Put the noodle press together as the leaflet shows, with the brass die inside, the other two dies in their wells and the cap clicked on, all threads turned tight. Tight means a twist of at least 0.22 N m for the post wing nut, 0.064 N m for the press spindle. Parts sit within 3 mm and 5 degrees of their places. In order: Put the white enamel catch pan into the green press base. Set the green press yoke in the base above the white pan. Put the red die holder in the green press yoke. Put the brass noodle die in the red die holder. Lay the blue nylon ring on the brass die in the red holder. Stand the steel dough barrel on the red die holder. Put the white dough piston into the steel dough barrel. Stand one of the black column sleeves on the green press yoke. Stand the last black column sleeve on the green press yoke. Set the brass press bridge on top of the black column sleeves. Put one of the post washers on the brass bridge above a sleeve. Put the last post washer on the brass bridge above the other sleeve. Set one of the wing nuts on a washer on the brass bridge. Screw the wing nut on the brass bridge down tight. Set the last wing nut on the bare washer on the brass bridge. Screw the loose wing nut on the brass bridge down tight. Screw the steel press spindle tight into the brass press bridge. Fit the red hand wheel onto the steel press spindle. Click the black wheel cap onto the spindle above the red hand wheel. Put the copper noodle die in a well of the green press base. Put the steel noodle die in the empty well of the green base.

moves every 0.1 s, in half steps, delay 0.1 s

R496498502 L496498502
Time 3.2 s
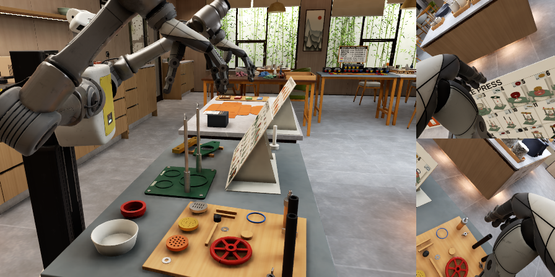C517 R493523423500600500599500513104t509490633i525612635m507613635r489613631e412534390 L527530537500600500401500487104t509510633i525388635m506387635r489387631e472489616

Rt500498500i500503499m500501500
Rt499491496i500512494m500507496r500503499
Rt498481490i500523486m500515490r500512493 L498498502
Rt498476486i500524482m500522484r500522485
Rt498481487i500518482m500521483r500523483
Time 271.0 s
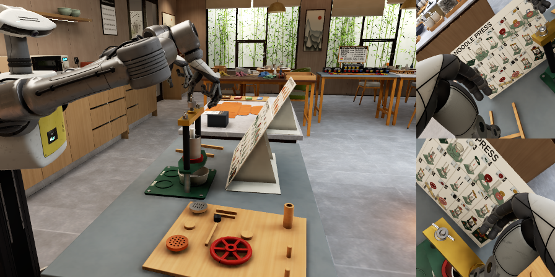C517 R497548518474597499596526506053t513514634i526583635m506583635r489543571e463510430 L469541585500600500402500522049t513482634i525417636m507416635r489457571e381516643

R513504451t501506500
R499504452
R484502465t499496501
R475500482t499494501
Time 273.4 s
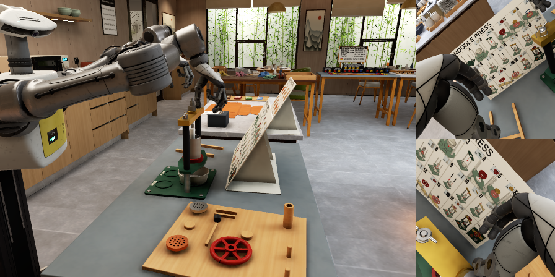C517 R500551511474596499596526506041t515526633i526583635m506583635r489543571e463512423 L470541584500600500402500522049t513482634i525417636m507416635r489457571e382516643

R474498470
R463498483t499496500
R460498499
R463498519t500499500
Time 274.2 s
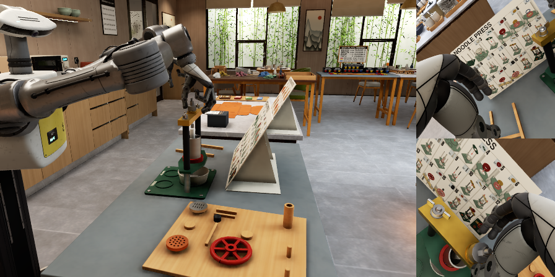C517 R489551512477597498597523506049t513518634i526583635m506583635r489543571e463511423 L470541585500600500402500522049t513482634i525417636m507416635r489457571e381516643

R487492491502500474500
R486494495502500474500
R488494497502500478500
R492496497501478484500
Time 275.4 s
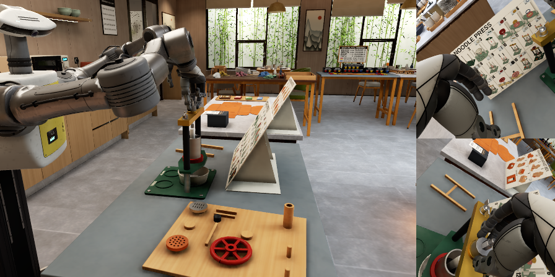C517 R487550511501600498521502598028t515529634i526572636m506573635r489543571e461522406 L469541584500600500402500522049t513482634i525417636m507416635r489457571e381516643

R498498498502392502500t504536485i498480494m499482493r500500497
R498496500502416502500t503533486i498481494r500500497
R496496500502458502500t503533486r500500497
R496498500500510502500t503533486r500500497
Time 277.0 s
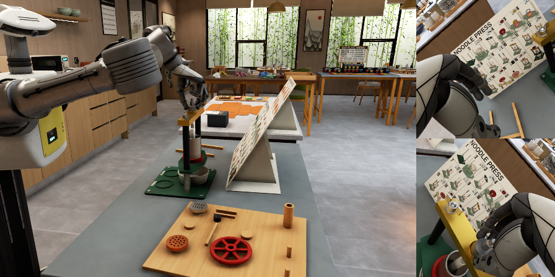C517 R487550511500600501600500506022t515532634i527569634m506569634r489547560e461508419 L469541584500600500402500522049t513482634i525417636m507416635r489457571e382516643

R498498500496596500500t502528490i497488497e471394596
R498496500496576498500t503529489i498487496m500491497e464400583
R500496500498540498500t502528490m500492497
Rt502524491i497489496
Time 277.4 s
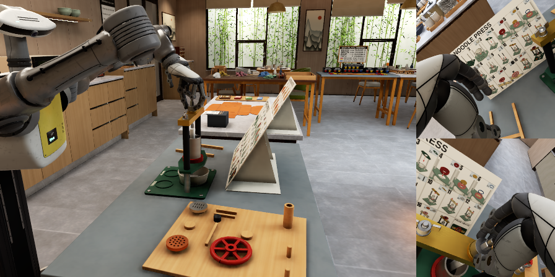C517 R487550512500600500590500457021t516532634i527569635m507570634r489547560e456491433 L469541585500600500402500522049t513482634i525417636m507416635r489457571e382516643

Rt502522492i497491497m499491496
Rt501521493i497492498m499492497
Rt501511497i499496499m500496499
Rt500501500i501500500m501500500
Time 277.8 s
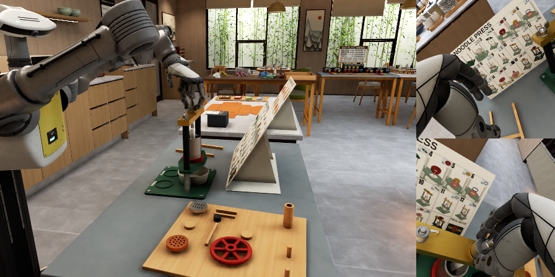C517 R487550512500600500590500456022t515531634i526569635m507569634r489547560e456491434 L469541584500600500402500522049t513482634i525417636m507416635r489457571e382516643

Rt500500499i501500500m501501500
R498498496t500500499i500501500m500501500
Rt500501500i500501500m500501500
Rt500501500i500502500m500502500
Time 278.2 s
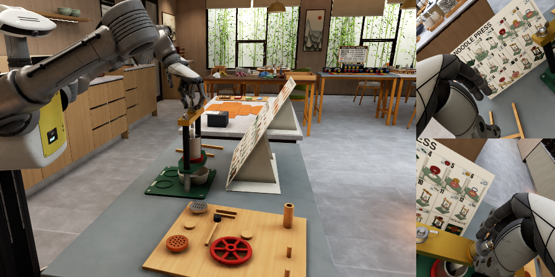C517 R487550511500600500589500455027t515528634i527570635m507571635r489547560e456491434 L469541584500600500402500522049t513482634i525417636m507416635r489457571e382516643

Rt499497500i500505500m500505500
Rt499493500i499507500m500507500r500498505
Ri499506500r500497507
Rt499497500r500497507
Ri500502500m499501501r500499506
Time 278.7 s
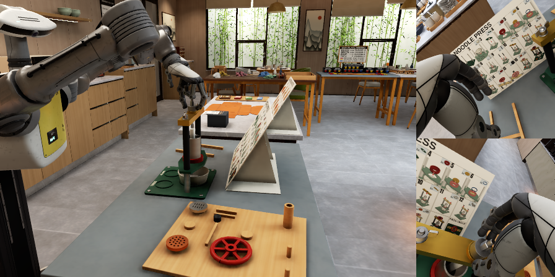C517 R487550511500600500589500455039t514522634i526577635m507578635r489544566e456491434 L469541584500600500402500522049t513482634i525417636m507416635r489457571e382516643

hold
R498488498e492484507
R498468498r500500501e478460508
R495450492e474454502
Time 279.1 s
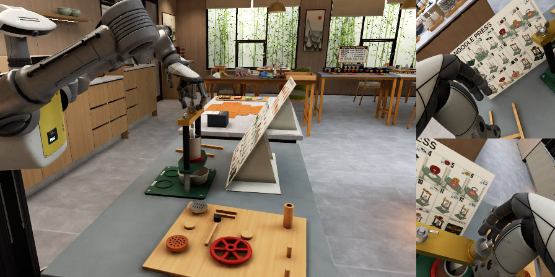C517 R487547512500600500589500455040t514522634i526579635m506579636r489544571e454487434 L470541584500600500402500522049t513482634i525417636m507416635r489457571e382516643

R491446485
R487448463
R485454431500498500500
R489466405500496500500
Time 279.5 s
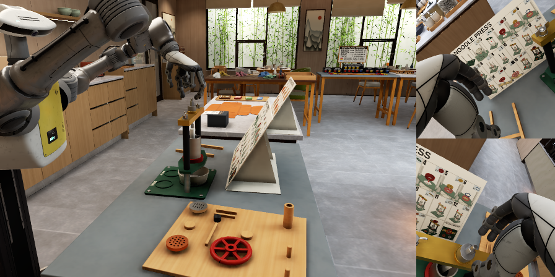C517 R485537504501600500590500456040t514522634i526579635m506579636r489543571e449480426 L470541585500600500402500522049t513482634i525417636m507416635r489457571e382516643

R501486392500492500500
R512508391498488502500e481520393
R521524394498486502500e479530395
R527536398500484500500e479542397
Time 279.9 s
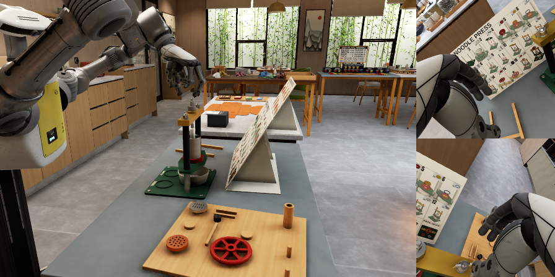C517 R487536484500600500593500462040t514522634i526579635m506579636r489543571e444484402 L469541584500600500402500522049t513482634i525417636m507416635r489457571e381516643

R529542402500484500500e479554401
R531548404500484500500e478562407
R532552406500482498500
R532556410500482498500
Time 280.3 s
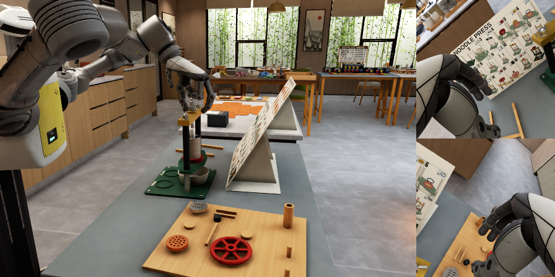C517 R494546463500600500597500474040t514522634i526579635m506579636r489543571e438496381 L469541584500600500402500522049t513482634i525417636m507416635r489457571e381516643

R530560412502482498500
R528562414502480498500
R528566416502480500500
R529570420502482500500
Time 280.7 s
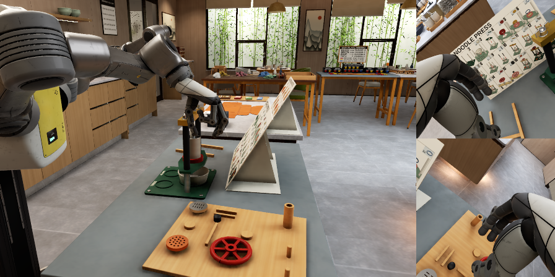C517 R500559444501600501599499489040t514522634i526579635m506579636r489543571e429507366 L469541584500600500402500522049t513482634i525417636m507416635r489457571e381516643

R529572422502482498500e461532459
R525574422500482498500
R523576424500482498500
R523578426502484498500
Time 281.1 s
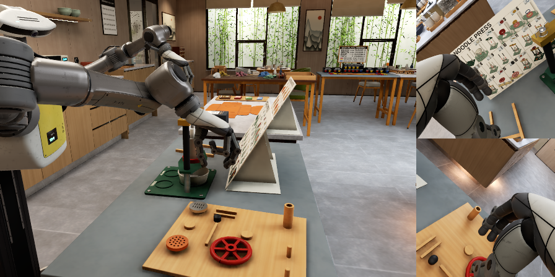C517 R506576427501600501600499503040t514522634i526579635m506579636r489543571e421513358 L469541584500600500402500522049t513482634i525417636m507416635r489457571e381516643

R523580428502484498500
R523582430502486498500
R522584434502488498500
R516576447502490498500
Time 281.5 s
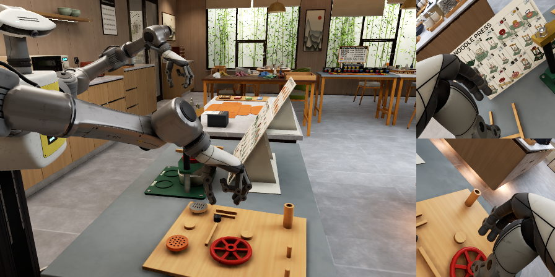C517 R512596410501600501599499516040t514522634i526579635m506579636r489543571e417520354 L469541584500600500402500522049t513482634i525417636m507416635r489457571e381516643

R510564465502494500500
R505542482e512516503
R502518494500498498500e508504503
hold
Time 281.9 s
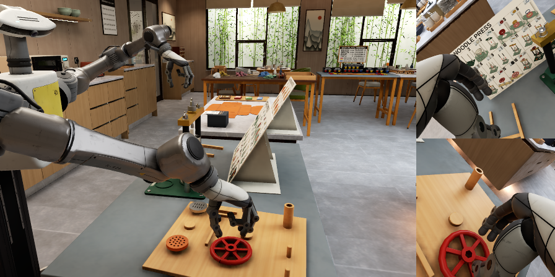C517 R514606405501600502598499519040t514522634i526579635m506579636r489543571e418523354 L470541584500600500402500522049t513482634i525417636m507416635r489457571e381516643

hold
hold
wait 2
Rt499493502i500510500m500504500r500500501
Rt496474501i500527497m501521498r499503517
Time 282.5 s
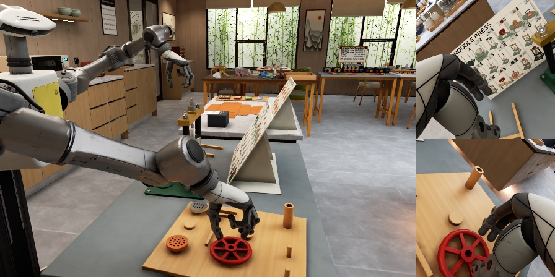C517 R514606405502600502598498519044t514521634i526581635m506580636r489543571e418523354 L470541584500600500402500522049t513482634i525417636m507416635r489457571e381516643

Rt493453491i499551485m500540492r497529544
Rt494452482i499547481m500551481r497574544
Rt496466482i499534481m499542479r500586520
Rr502569491
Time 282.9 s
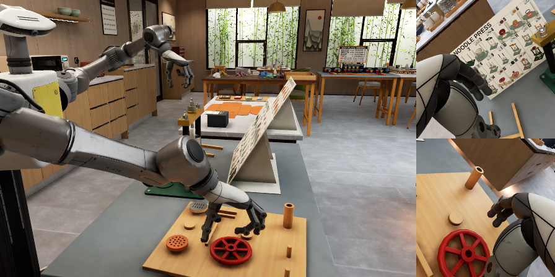C517 R514606405502600502598498519104t507477626i525636617m507634619r486611622e418523354 L470541584500600500402500522049t513482634i525417636m507416635r489457571e381516643

Ri500506495
Rm500502498r501512493
Rt500497495
Rt500498498
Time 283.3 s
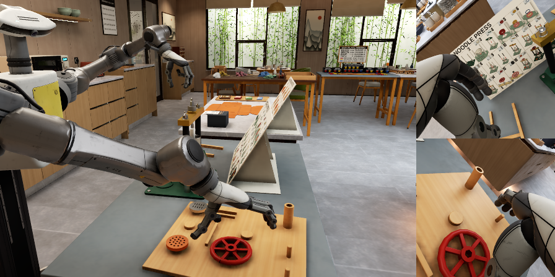C517 R514606405502600502598498519104t506462616i525642612m506642612r489643608e418523354 L469541584500600500402500522049t513482634i525417636m507416635r489457571e381516643

Rt500499499i500499501r500499500
R496510506t500502501i500495504m500496504r500496504
R497530516t501506503i500492507m500493507r500493507
R497544518t501508507i500490509m500490509r500490509
R497546512500502500500t501511509i500489509m500490509r500489509
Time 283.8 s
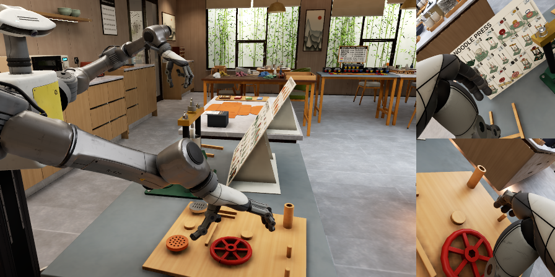C517 R514610407501600502598498519104t506465618i525636618m506637618r489638614e420527355 L469541584500600500402500522049t513482634i525417636m507416635r489457571e381516643

R496538506t501512508i500489509m500489509r500489509
R498526502t501511506i500489508m500489508r500489508
R498512500t501508503i500496503m500495503r500496503
R498504500i500496502m500496503r500496503
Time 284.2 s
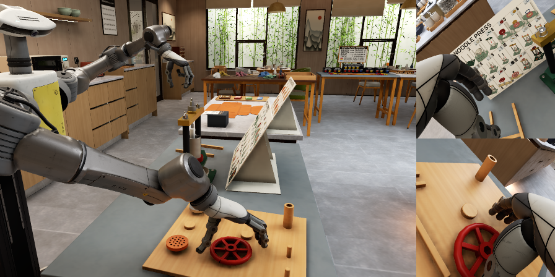C517 R514618408501600502598499518104t507479628i525623629m506624629r489624625e422531355 L470541584500600500402500522049t513482634i525417636m507416635r489457571e381516643

Rt499498499m501500500
Rt498496498i500494503m500496502r500495503
Rt500499499i500498502m500498502r500498501
Rt501504501i500496503m500494504r500496503
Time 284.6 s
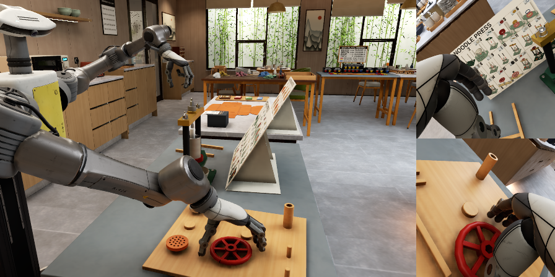C517 R514618408501600502598498518104t507479628i525618631m506621630r489620628e422531355 L469541584500600500402500522049t513482634i525417636m507416635r489457571e381516643

Rt501508504i500494504m500492505r500493504
Rt501509505i500491503m500490503r500490503
Rt501510504i500490502m500490501r500489501
Rt502511503i500491501m500495501r500496500
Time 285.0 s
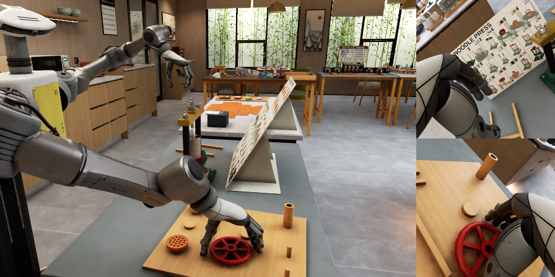C517 R514618408501600502598498518104t508487632i525610635m506612635r489611631e422531355 L469541584500600500402500522049t513482634i525417636m507416635r489457571e381516643

Rt501509501m500496500r500496500
Rt499498499i500499500m500498500r500495500
Rt499501500i499496501m500496500r500494500
Rt499507502i499494502m500495501
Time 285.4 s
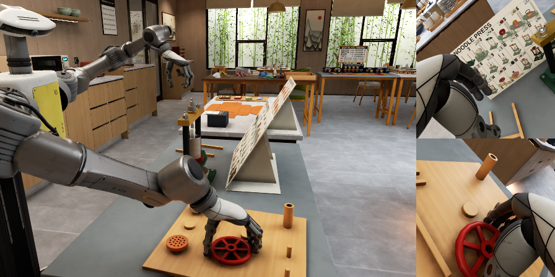C517 R514618408502600502598498518100t509491632i525606635m506609635r489604631e422531355 L469541584500600500402500522049t513482634i525417636m507416635r489457571e381516643

Rt500511502
Rt500513503i500492500m500493500
Rt500513503m500493500r500498501
Rt500513503i500492500
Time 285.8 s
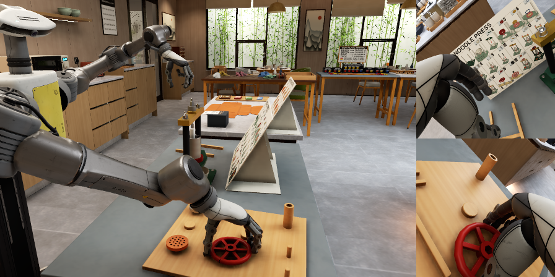C517 R514618408502600502598498518097t509492633i525604636m506607635r489603631e422531355 L469541584500600500402500522049t513482634i525417636m507416635r489457571e381516643

Rt500514503
R498492500t500514503r500499500
R498480500t500513503
R497464508t500513503
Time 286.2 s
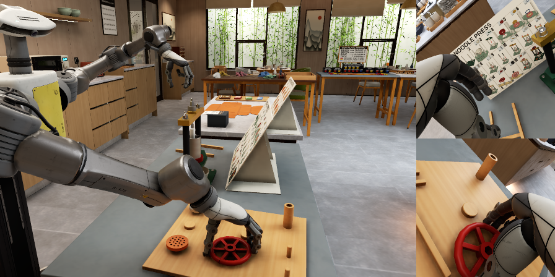C517 R514616408501600502598498519097t509491633i525603635m507606635r489602632e421530355 L470541584500600500402500522049t513482634i525417636m507416635r489457571e381516643

R494452523t500514503m500495500
R493436539t500514503
R492424557t500514503e513468513
R491418567t500513503e517466517
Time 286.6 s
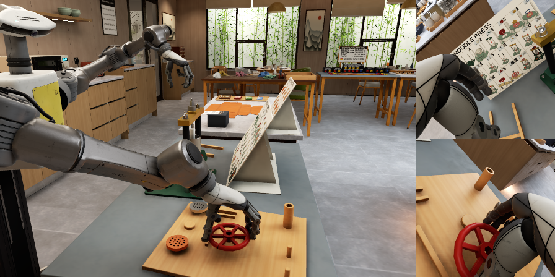C517 R512603416502600502598498518097t509491634i525603635m507606635r489603631e422524356 L469540584500600500402500522049t513482634i525417636m507416635r489457571e381516643

R489418569t500513503i499493501e519470519
R489418569t500514503e521472521
R489418569t500514503e526468526
R489420569t500513503e526468526
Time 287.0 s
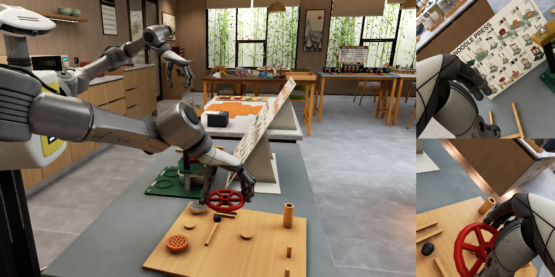C517 R511588429502600502598498518097t509492634i525603635m507606635r489603631e425517360 L470541584500600500402500522049t513482634i525417636m507416635r489457571e381516643

R487420571t500513503e528468530
R485420571t500513503
R485420571t500514503
R485420569500498500500t500514503
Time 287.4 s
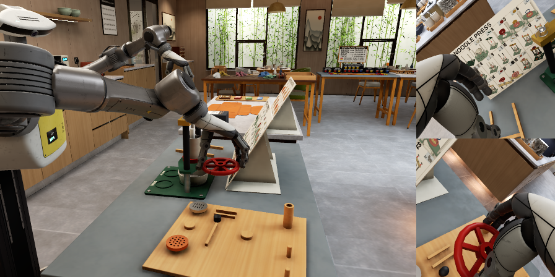C517 R508569447502600502598498518097t509492633i525603635m507606635r489603631e431510367 L470541584500600500402500522049t513482634i525417636m507416635r489457571e381516643

R483420571t500513503
R481422571500498500500t500513503e529458548
R481424571t500513503
R479424572500496500500t500514503
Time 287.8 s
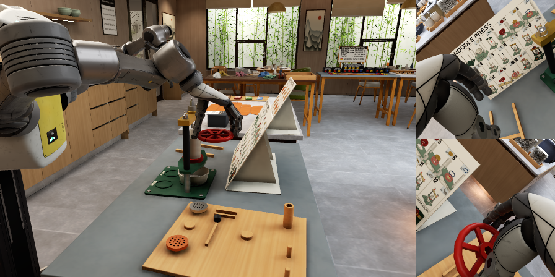C517 R504553462502600502598498519097t509492633i525603635m507606635r489603631e436502376 L469541584500600500402500522049t513482634i525417636m507416635r489457571e381516643

R477428574t500513503
R475432578500496500500t500513503
R473436580500496500500t500513503e525460564
R470444584500496500500t500513503e523460567
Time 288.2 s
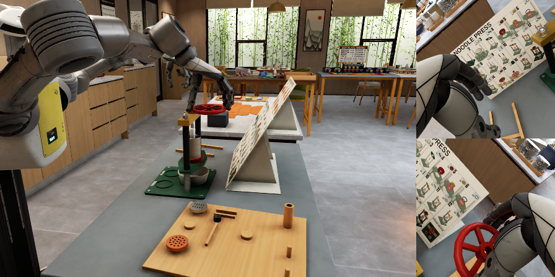C517 R500538479501600502597498522097t509492633i525603635m507606635r489603631e442493388 L470541584500600500402500522049t513482634i525417636m507416635r489457571e381516643

R468454588500496500500t500513503r501499500e523464573
R464470593500496500500t500513503e525472576
R462484595500496500500t500513503e525480578
R464502591t500513503e525488576
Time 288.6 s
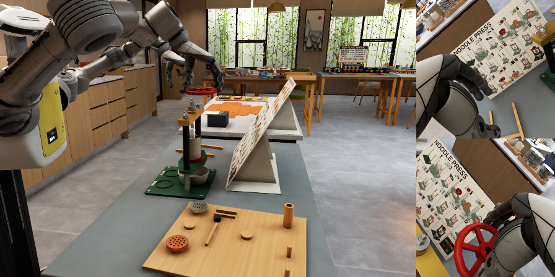C517 R493532497501600502597499525097t509491633i525603635m507606635r489603631e447487404 L469541584500600500402500522049t513482634i525417636m507416635r489457571e381516643

R466514583502498500500t500513503r500499500e523494573
R474524560t500513503
R484528531t500513503
R493522511t500513503
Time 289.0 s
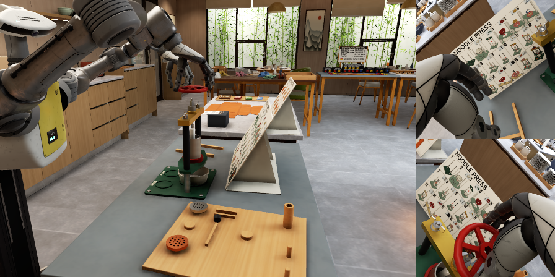C517 R488536513501600502597499526097t509492633i525603635m507606635r489603631e450486416 L469541585500600500402500522049t513482634i525417636m507416635r489457571e382516643

Rt500513503
Rt500513503
Rt500513503
Rt500513503
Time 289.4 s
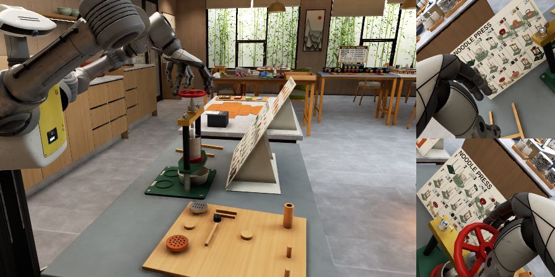C517 R487538514501600502597499526097t509492633i525603635m507606635r489603631e451487416 L469541584500600500402500522049t513482634i525417636m507416635r489457571e381516643

Rt500513503
Rt500513503
R500498494t500513503
Rt500513503
Rt500513503
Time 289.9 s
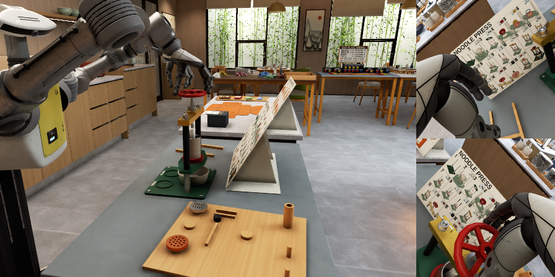C517 R487538514501600502597499526097t509492633i525603635m507606635r489603631e451487415 L469541584500600500402500522049t513482634i525417636m507416635r489457571e381516643

Rt501513503
Rt501513503
hold
R496502498496502502500
R496506498492504503500
R496510500
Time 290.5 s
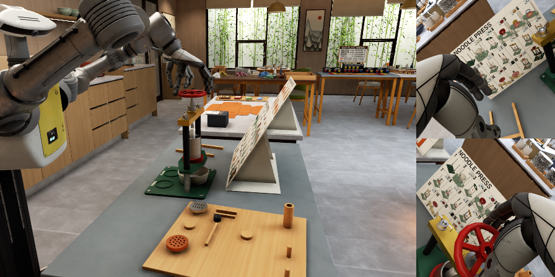C517 R487539513500600499597500524097t509492634i525603635m507606635r489603631e451486417 L469541584500600500402500522049t513482634i525417636m507416635r489457571e381516643

R498512500
R498514496
R498514494
R498508496500492500500
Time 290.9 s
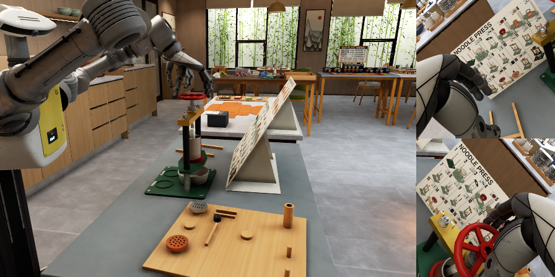C517 R487542514500600499597501524097t509492634i525603635m507606635r489603631e452488418 L469541584500600500402500522049t513482634i525417636m507416635r489457571e381516643

R496502498500488500500
R496500498
R498500498500504500500
R500500500500514500500
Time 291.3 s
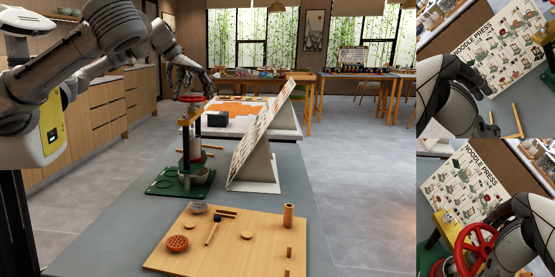C517 R487543514500600499596501529097t509492634i525603635m507606635r489603631e452489417 L469541584500600500402500522049t513482634i525417636m507416635r489457571e381516643

R500502500500518500500
R500500498500514500500
R500500496
R498500496500496500500
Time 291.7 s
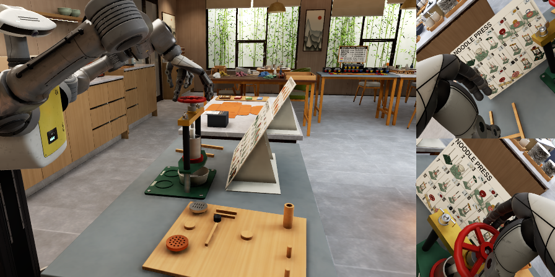C517 R487543514499600498598501519097t509491634i525603635m507606635r489603631e452488419 L469541584500600500402500522049t513482634i525417636m507416635r489457571e381516643

R496500496500488500500
hold
hold
hold
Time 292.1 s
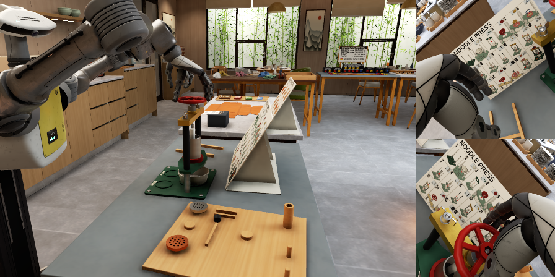C517 R487544514499600498597501524097t509492634i525603635m507606635r489603631e453489418 L469541584500600500402500522049t513482634i525417636m507416635r489457571e381516643

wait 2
R498504498
R498510498
R498512498
R496512498500498498500
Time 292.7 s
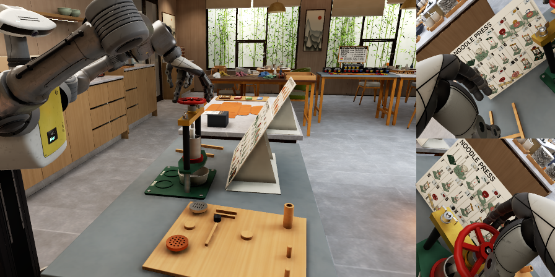C517 R487545514499600498597501524097t509492634i525603635m507606635r489603631e453490418 L469541584500600500402500522049t513482634i525417636m507416635r489457571e381516643

Re500500500
R498500496
hold
hold
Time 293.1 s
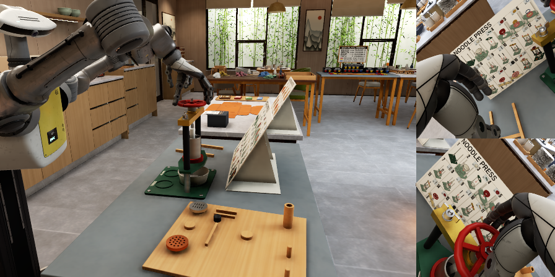C517 R487547514500600498597500525097t509492634i525603635m507606635r489603631e453490418 L469541584500600500402500522049t513482634i525417636m507416635r489457571e381516643

Rt501509502i499494500m499496500
Rt500503501i500498500m500499500r500499500
Rt500499500i500501500m500501500r500501500
R498498498
Ri500501500m500501500r500502500
